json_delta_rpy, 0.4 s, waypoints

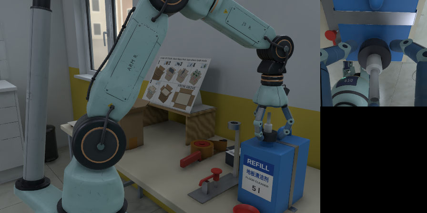R 398 -250 249, 0 0 -100, -64 -77 0, 59, tips 0 -38 146, 33 19 146, -32 19 146. Base. Camera -386 -494 524, 74 63 -24, 65 -76 -1

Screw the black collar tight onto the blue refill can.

{"arm": {"position": {"x": -0.3, "y": -0.9, "z": -0.1}, "rotation": {"roll": -0.1, "pitch": 0.0, "yaw": 50.8}, "thumb": {"thumb_x": 0.0, "thumb_y": 0.5, "thumb_z": 0.0}, "index": {"index_x": -0.1, "index_y": 0.2, "index_z": 0.0}, "middle": {"middle_x": 0.4, "middle_y": 0.1, "middle_z": 0.0}}}
